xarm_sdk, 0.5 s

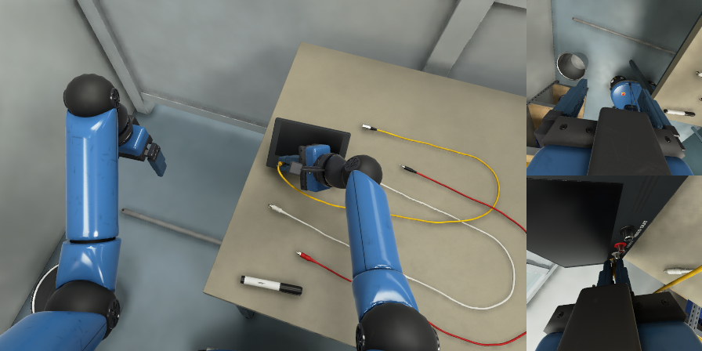R 663 35 62, 29 69 -66, -77 -24 -59, 10. L 543 329 164, 0 0 -100, 0 -100 0, 94. Camera 256 -17 875, 41 11 -91, 23 -97 -1
right.set_servo_cartesian([663.3, 35.2, 61.6, -138.1, 27.3, -50.2])
right.set_gripper_position(88)
left.set_servo_cartesian([543.2, 328.6, 164.4, -180.0, -0.2, 0.0])
left.set_gripper_position(850)

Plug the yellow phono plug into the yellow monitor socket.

right.set_servo_cartesian([665.2, 35.8, 59.3, -138.5, 26.9, -50.9])
right.set_gripper_position(0)
left.set_servo_cartesian([546.5, 329.1, 162.0, -180.0, 0.0, 0.0])
